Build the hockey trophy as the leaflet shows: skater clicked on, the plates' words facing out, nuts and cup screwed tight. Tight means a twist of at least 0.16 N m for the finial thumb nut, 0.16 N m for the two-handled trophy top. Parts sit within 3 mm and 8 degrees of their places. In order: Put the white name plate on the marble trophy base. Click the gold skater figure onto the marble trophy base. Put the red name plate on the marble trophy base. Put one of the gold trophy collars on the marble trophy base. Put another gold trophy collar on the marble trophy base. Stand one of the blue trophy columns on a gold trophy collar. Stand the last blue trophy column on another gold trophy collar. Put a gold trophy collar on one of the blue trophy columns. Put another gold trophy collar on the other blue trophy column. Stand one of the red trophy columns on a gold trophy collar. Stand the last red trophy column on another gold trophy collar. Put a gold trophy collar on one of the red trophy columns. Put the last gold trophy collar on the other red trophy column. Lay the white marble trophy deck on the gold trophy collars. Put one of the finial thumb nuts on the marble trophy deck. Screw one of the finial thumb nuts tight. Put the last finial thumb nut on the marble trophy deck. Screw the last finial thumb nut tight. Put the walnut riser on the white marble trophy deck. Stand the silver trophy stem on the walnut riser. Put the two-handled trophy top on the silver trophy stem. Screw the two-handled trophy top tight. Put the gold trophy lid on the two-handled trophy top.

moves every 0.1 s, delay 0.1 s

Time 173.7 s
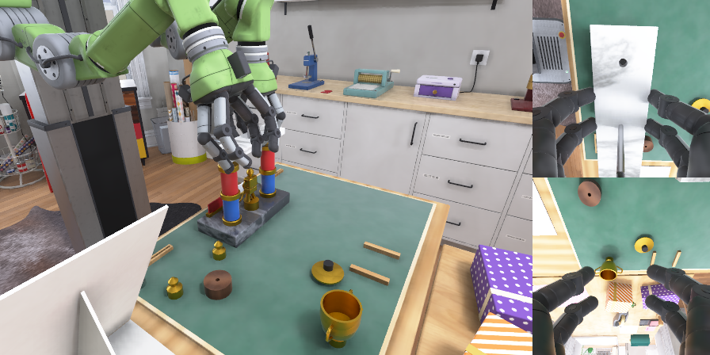C526 R490547359536590476556500583054t518465647i518535647m482535646r482465647e404519409 L490557409500600500583500444050t518533646i518467646m482467646r482533646e446513471

L499499501
L499503501
L499507501
L499506501
hold
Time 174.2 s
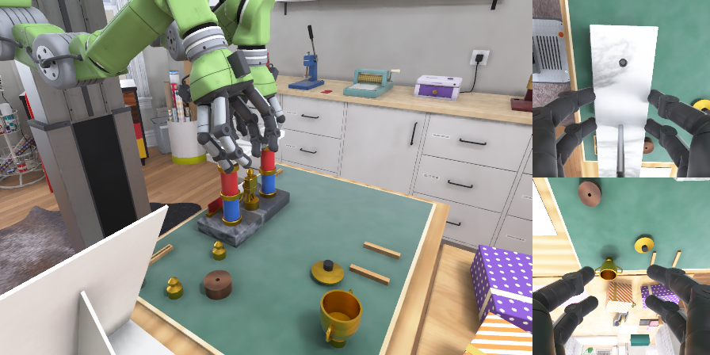C526 R490547359536590476556500583054t518465647i518535647m482535646r482465647e404519409 L490559409499600500583500444050t518533646i518467646m482467646r482533646e446514471

hold
hold
L499504501
L500508501
L499506501
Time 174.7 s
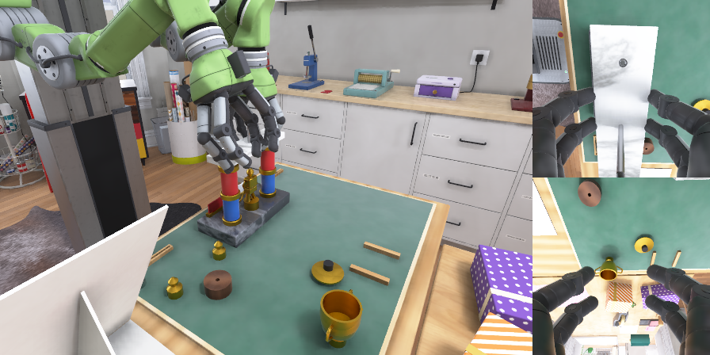C526 R490547359536590476556500583054t518465647i518535647m482535646r482465647e404519409 L490560409500600500583500444050t518533646i518467646m482467646r482533646e446515471

L499501501
hold
hold
R498497501501495501500t500506500i500494500m500495500r500505500 L499501501t500492499i500513498m500513498r500487498
R496496501502489503500t500511500i500489500m500489500r500511500 Lt500499500i500501500m500501500r500499500
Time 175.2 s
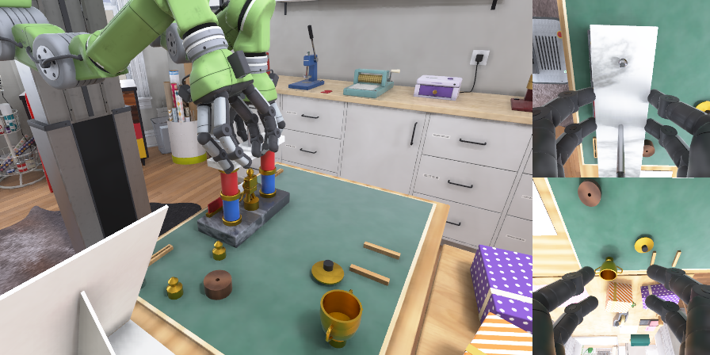C526 R490547359536590476556500583054t518465647i518535647m482535646r482465647e404519409 L490562409500600499583500444050t518533646i518467646m482467646r482533646e446516472

R490505503503483507500t500512500i500488500m500488500r500512500 Lt500501500i500499500m500499500r500501500
R483517507505478511500t500511500i500488500m500488500r500512500 Lt500501500i500499500m500498500r500501500
R474529509505471514500t500504499i500494499m500495499r500505499 Lt500502500i500498500m500498500r500501500
R468539512504466517500t500512496i500483494m500484495r500516495e497506494 L499500501t500502500i500498500m500498500r500502500
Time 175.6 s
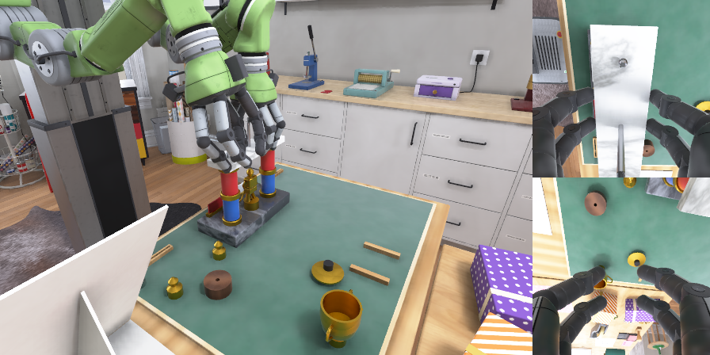C526 R486550361531594488534501594030t518478647i518523647m482523646r482477647e404517406 L490562409500600499583500444054t518535646i518465646m482465647r482535646e446516472

R464545513502463517500t500502500i500498500m500498500r500502500e495512499 L499492501t500507500i500493500m500494500r500507500
R462547513500461516500t500506499i500492498m500493498r500508498e492516504 L499483502500499500500t500505500m500494500r500506500
R461550512498461512500t500496502i500506503m500505503r500495503e485522508 L500474502499498501500t500504500
R463550510498462508500 L500469502499496501500i500498500
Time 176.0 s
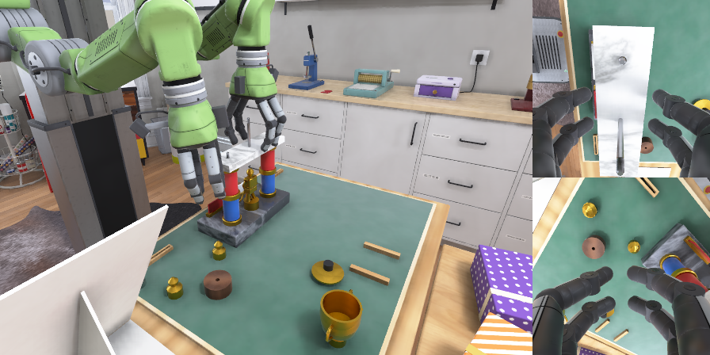C526 R470569365509600502479500598014t518484646i518514645m482515645r482485645e401523406 L490558409500600499583500445065t518541646i518460646m482460647r482540647e446514471

R468545507498466505500i500505502 L504466503498493501500
R475538505498474502500r500498500 L511469506497489502500
R485530504498484501500 L525482511495483503500
R494522502499493501500 L538496516492477504500e519492513
